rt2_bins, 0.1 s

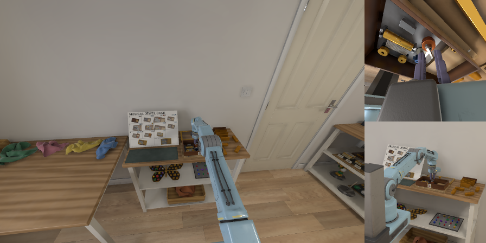R 786 -9 867, 5 0 -100, 74 -67 4, 17. Base. Camera 30 176 1535, 85 -8 -52, -10 -100 0

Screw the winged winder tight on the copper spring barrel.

0 128 128 126 127 128 140 195 128 128 128
